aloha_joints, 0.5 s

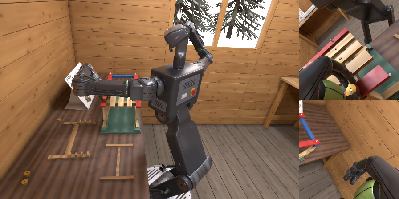R joints 84 77 -28 114 84 -114 38, 360 -403 479, 0 0 -100, 98 -18 0, 34, tips 15 22 125, 24 71 126, 6 72 126, -10 40 66, -22 39 60. L joints 89 48 -93 84 126 -92 -99, 434 219 219, 1 -1 -100, 70 72 0, 17, tips 21 -31 124, 24 -63 125, 6 -64 125, -10 -42 56, -22 -42 51. Torso joints 458. Base. Camera -521 816 831, 59 -65 -48, -71 -70 7
[1.555, 0.839, -1.615, 1.473, 2.203, -1.598, -1.724, 0.18, 0.021, -0.031, 0.124, 0.024, -0.063, 0.125, 0.006, -0.064, 0.125, -0.010, -0.042, 0.056, -0.022, -0.042, 0.051, 1.462, 1.346, -0.495, 1.991, 1.467, -1.997, 0.662, 0.36, 0.015, 0.022, 0.125, 0.024, 0.071, 0.126, 0.006, 0.072, 0.126, -0.010, 0.040, 0.066, -0.022, 0.039, 0.060, 0.458, 0.000, 0.000, 0.000]

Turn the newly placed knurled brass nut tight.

[1.556, 0.837, -1.615, 1.473, 2.201, -1.599, -1.726, 0.35, 0.015, -0.022, 0.124, 0.024, -0.072, 0.125, 0.006, -0.072, 0.125, -0.010, -0.042, 0.061, -0.022, -0.041, 0.055, 1.462, 1.347, -0.495, 1.991, 1.469, -1.997, 0.663, 0.36, 0.015, 0.022, 0.125, 0.024, 0.072, 0.126, 0.006, 0.071, 0.126, -0.010, 0.040, 0.066, -0.021, 0.039, 0.059, 0.458, 0.000, 0.000, 0.000]
